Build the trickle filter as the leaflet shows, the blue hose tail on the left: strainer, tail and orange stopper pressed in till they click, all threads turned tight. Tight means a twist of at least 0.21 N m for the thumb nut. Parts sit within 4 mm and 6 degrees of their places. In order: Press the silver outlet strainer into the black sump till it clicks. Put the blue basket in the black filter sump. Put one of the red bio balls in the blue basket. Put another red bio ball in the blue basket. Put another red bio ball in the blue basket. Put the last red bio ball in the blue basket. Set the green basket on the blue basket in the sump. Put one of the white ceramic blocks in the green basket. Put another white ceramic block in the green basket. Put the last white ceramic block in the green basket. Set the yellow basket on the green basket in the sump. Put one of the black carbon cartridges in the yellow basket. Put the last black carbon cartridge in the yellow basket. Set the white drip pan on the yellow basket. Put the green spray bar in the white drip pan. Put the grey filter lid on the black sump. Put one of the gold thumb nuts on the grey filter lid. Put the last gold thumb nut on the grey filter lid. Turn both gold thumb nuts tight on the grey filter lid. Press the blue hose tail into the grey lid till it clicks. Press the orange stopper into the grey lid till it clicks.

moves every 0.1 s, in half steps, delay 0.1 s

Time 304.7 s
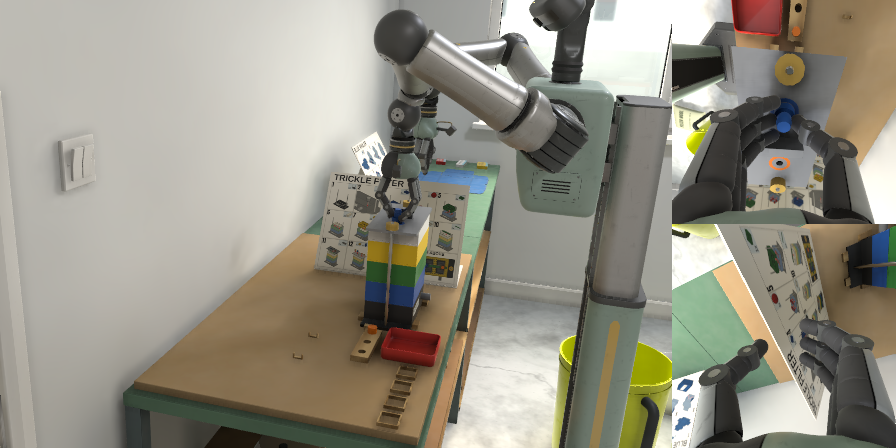C517 R572600737499600500445500416037t500472645i523526646m500526646r477525646e637517769 L547609642501600499404501528014t500517645i523487646m500485646r477488646e535507576

Lm500504500
hold
L502518496i500501500
L502512495
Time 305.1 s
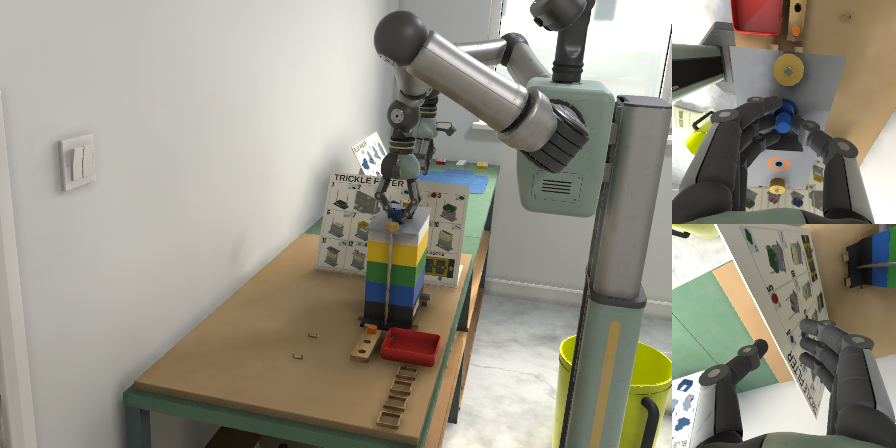C517 R571600737499600500445500416037t500472645i523526646m500526646r477525646e637517769 L547609642501600499404501528014t500515644i523489645m500483645r477490646e535508576

L502504495
L502496495
Lm500506500
Lt500494498r500501500
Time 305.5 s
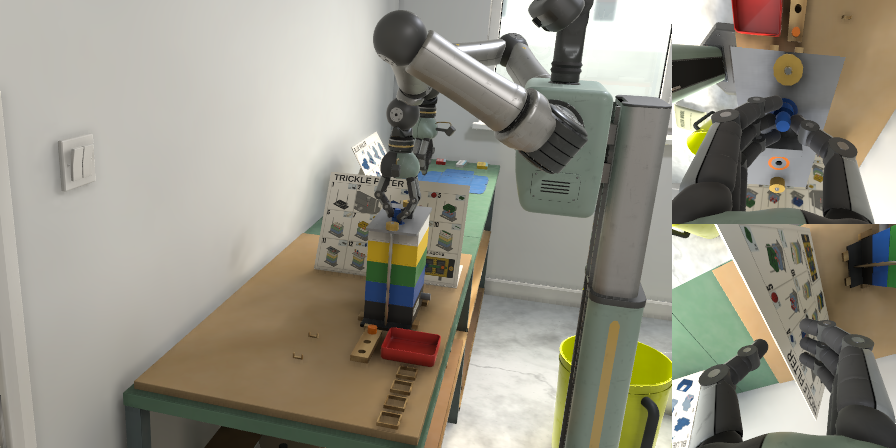C517 R571600738499600500445500416037t500472645i523526646m500526646r477525646e637517769 L547608642501600498404502528014t500515644i523489646m500484646r477490646e536507575

L504500495t500493498i500501500m500507499
Lt500492497r500502499
Lt500494498m500505499r500501500
Lt500498499m500502499
Lt500501500i500499500m500499500r500499500
Li500498500r500498500
L502500496t500501500m500498500r500497500
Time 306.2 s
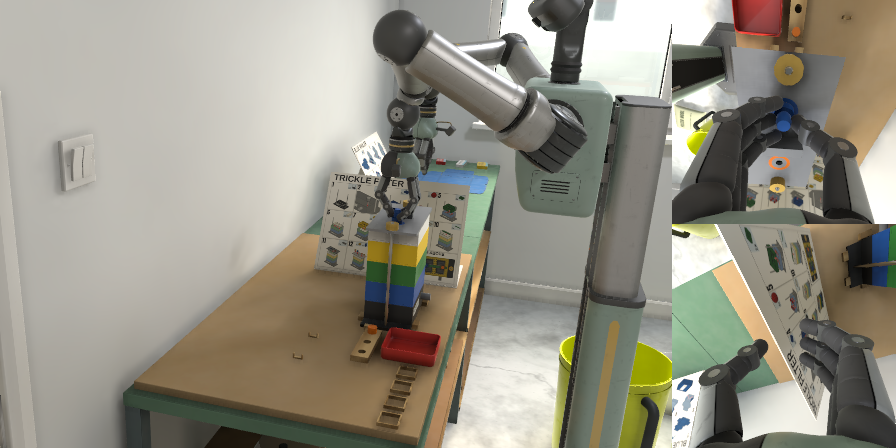C517 R571600737499600500445500416037t500472645i523526646m500526646r477525646e637517769 L547608642501600498404501528015t500517645i523489646m500484647r477491645e536507575

Lt500501500i500497500
Lt500503499i500496500m500496500r500496500
Lt500508500i500492501m500492500r500491501
Lt500508500i500492501r500491501
Lt500505500m500497500r500492501
